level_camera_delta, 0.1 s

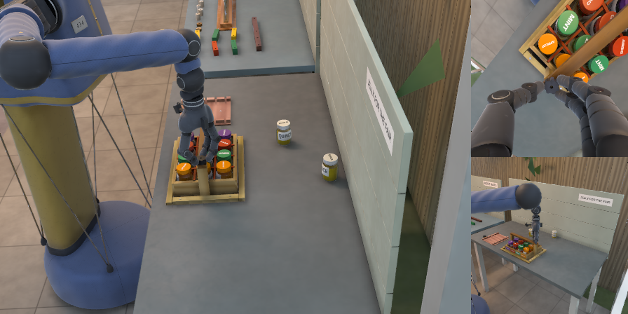R -172 1025 1468, 0 100 0, 73 0 68, 20, tips 0 -21 176, 15 23 179, -15 21 178. Base. Camera 1185, -4 58 82, 100 6 0

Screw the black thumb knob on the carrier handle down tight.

R499499501500547501485t500508497i500492497m500491497 B500500500
